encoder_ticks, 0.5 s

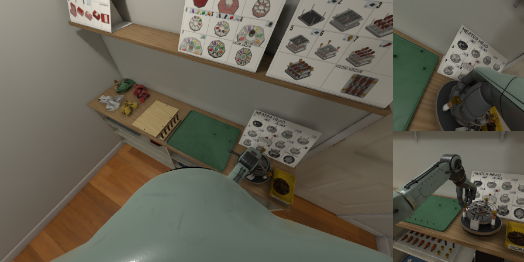R joints 50 -4 117 -1 -76 1, 388 -345 1012, 0 0 -100, 62 -78 0, 17, tips 19 37 148, 31 74 149, 8 73 149, -14 51 67. Torso joints 839. Base. Camera 100 -6 1807, 56 -5 -83, -10 -100 0
2621,2004,3375,2040,1184,2062,17,19,37,148,31,74,149,8,73,149,-14,51,67,839,0,0,2048

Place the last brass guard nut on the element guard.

2482,2039,3334,1738,1062,2557,2,20,50,145,30,68,148,7,69,148,-14,52,67,839,0,0,2048
